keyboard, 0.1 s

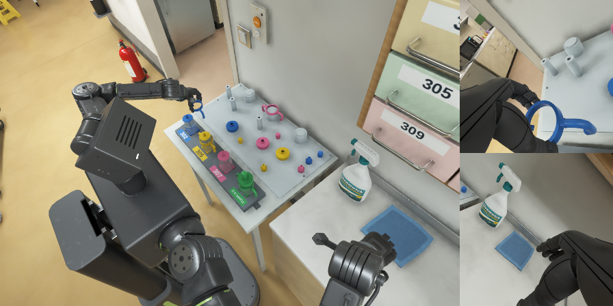R 203 695 187, 0 100 0, 80 0 60, 81, tips 13 -10 103, 18 89 104, 3 90 105, -11 90 102, -24 88 86. L -280 862 901, 0 100 1, -35 1 -94, 52, tips 13 -6 105, 20 -71 105, 5 -71 105, -8 -34 48, -18 -34 43. Base. Camera 1009, -12 80 58, 99 15 0

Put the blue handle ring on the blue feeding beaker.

L> a7 f4 s5 x15
